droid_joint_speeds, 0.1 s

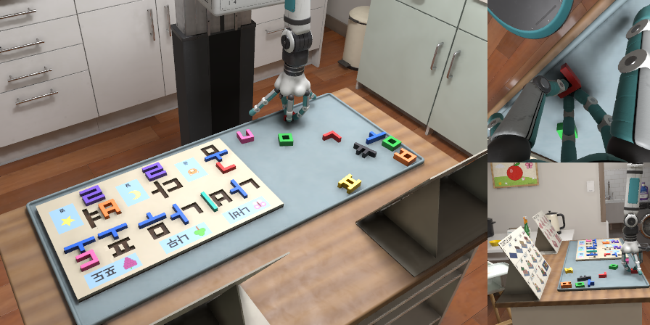R joints -5 44 130 1 6 3, 414 30 829, 0 0 -100, 100 1 0, 16, tips 0 -15 147, 110 -35 132, 10 14 147, -10 14 147, -114 -37 128. Torso joints 785. Base. Camera 1476 -678 1698, -68 35 -65, 45 89 1

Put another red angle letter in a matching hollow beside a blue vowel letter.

[0.00, 0.00, 0.00, 0.00, 0.00, 0.00, 1.00, 0.000, 0.015, 0.000, 0.000, 0.000, 0.000, -0.009, -0.014, 0.000, 0.016, -0.021, 0.001, 0.000, 0.000, 0.000, 0.000, 0.000, 0.000, 0.00]
